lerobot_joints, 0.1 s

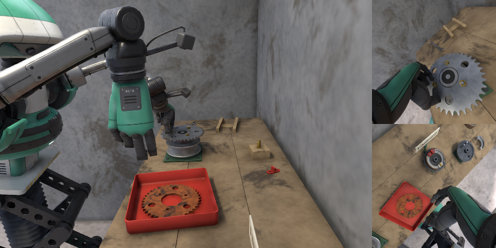R joints 113 74 -79 104 -77 111 -56, 449 -310 1059, 0 65 -76, -1 -76 -65, 39, tips 16 19 124, 24 74 125, 6 73 125, -10 40 66, -22 39 60. L joints 118 23 -111 100 84 -106 148, 496 118 912, 0 1 -100, -24 -97 -1, 10, tips 17 -29 106, 17 -65 108, 7 -43 74, -10 -40 66, -22 -39 60. Torso joints 202. Base. Camera 496 -802 1249, 6 95 -32, 99 -9 -7
{"right_j1.pos": 113.4, "right_j2.pos": 74.0, "right_j3.pos": -78.8, "right_j4.pos": 104.1, "right_j5.pos": -76.9, "right_j6.pos": 110.7, "right_j7.pos": -55.9, "right_grip.pos": 41, "right_thumb_x.pos": 15.6, "right_thumb_y.pos": 19.5, "right_thumb_z.pos": 124.0, "right_index_x.pos": 24.0, "right_index_y.pos": 73.6, "right_index_z.pos": 125.2, "right_middle_x.pos": 6.2, "right_middle_y.pos": 73.5, "right_middle_z.pos": 125.1, "right_ring_x.pos": -10.1, "right_ring_y.pos": 40.4, "right_ring_z.pos": 65.8, "right_little_x.pos": -21.5, "right_little_y.pos": 39.0, "right_little_z.pos": 59.6, "left_j1.pos": 117.6, "left_j2.pos": 23.3, "left_j3.pos": -111.0, "left_j4.pos": 100.0, "left_j5.pos": 84.3, "left_j6.pos": -106.0, "left_j7.pos": 147.8, "left_grip.pos": 10, "left_thumb_x.pos": 17.4, "left_thumb_y.pos": -29.4, "left_thumb_z.pos": 106.3, "left_index_x.pos": 17.4, "left_index_y.pos": -64.8, "left_index_z.pos": 108.2, "left_middle_x.pos": 6.6, "left_middle_y.pos": -43.3, "left_middle_z.pos": 73.7, "left_ring_x.pos": -9.7, "left_ring_y.pos": -40.0, "left_ring_z.pos": 66.1, "left_little_x.pos": -21.7, "left_little_y.pos": -38.8, "left_little_z.pos": 59.8, "t1.pos": 202.2, "forward.pos": 0.0, "left.pos": 0.0, "turn_left.pos": 0.0}

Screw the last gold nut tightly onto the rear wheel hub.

{"right_j1.pos": 113.4, "right_j2.pos": 74.0, "right_j3.pos": -78.8, "right_j4.pos": 104.2, "right_j5.pos": -76.9, "right_j6.pos": 110.7, "right_j7.pos": -55.8, "right_grip.pos": 41, "right_thumb_x.pos": 15.5, "right_thumb_y.pos": 19.2, "right_thumb_z.pos": 124.1, "right_index_x.pos": 24.0, "right_index_y.pos": 73.5, "right_index_z.pos": 125.2, "right_middle_x.pos": 6.3, "right_middle_y.pos": 73.4, "right_middle_z.pos": 125.1, "right_ring_x.pos": -10.1, "right_ring_y.pos": 40.2, "right_ring_z.pos": 65.2, "right_little_x.pos": -20.6, "right_little_y.pos": 39.2, "right_little_z.pos": 59.4, "left_j1.pos": 120.8, "left_j2.pos": 24.1, "left_j3.pos": -114.0, "left_j4.pos": 103.0, "left_j5.pos": 83.2, "left_j6.pos": -101.8, "left_j7.pos": 143.2, "left_grip.pos": 3, "left_thumb_x.pos": 17.4, "left_thumb_y.pos": -34.4, "left_thumb_z.pos": 106.3, "left_index_x.pos": 18.4, "left_index_y.pos": -58.8, "left_index_z.pos": 108.2, "left_middle_x.pos": 6.6, "left_middle_y.pos": -43.4, "left_middle_z.pos": 73.8, "left_ring_x.pos": -9.8, "left_ring_y.pos": -40.1, "left_ring_z.pos": 65.7, "left_little_x.pos": -21.6, "left_little_y.pos": -38.7, "left_little_z.pos": 59.7, "t1.pos": 202.1, "forward.pos": 0.0, "left.pos": 0.0, "turn_left.pos": 0.0}
